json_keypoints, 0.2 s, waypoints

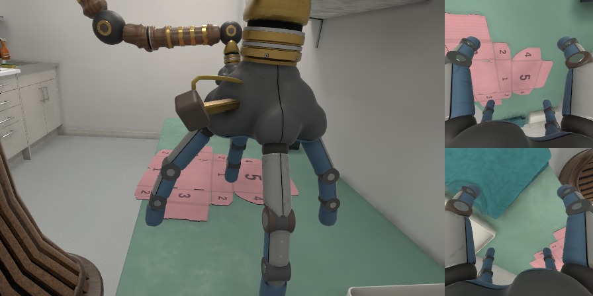R 669 -530 1076, 0 0 -100, 0 100 0, 195, tips 0 -110 179, 109 0 179, 0 109 179, -109 0 179. L 781 139 1036, 14 -19 -97, 76 65 -2, 195, tips 0 110 179, 110 0 179, 0 -110 179, -110 0 179. Base. Camera 586 -800 1266, 15 92 -36, 99 -13 9
{"right": {"points": [669.1, -530.5, 1195.9, 668.8, -638.1, 1075.8, 668.9, -422.7, 1076.0], "thumb": [0.0, -109.6, 178.9], "index": [109.4, 0.0, 179.0], "middle": [0.0, 109.4, 179.0], "ring": [-109.4, 0.0, 179.0]}, "left": {"points": [763.8, 162.0, 1152.5, 862.8, 208.4, 1033.9, 698.6, 68.9, 1038.0], "thumb": [0.0, 109.7, 178.8], "index": [109.8, 0.0, 178.8], "middle": [0.0, -109.7, 178.9], "ring": [-109.8, 0.0, 178.8]}, "base": [0.0, 0.0, 0.000]}

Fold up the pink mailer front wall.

{"right": {"points": [669.1, -530.4, 1195.8, 668.8, -638.2, 1075.9, 668.8, -422.8, 1075.8]}, "left": {"points": [764.8, 165.3, 1153.9, 865.3, 211.4, 1036.6, 697.6, 76.3, 1037.5]}, "base": [0.0, -0.1, 0.000]}
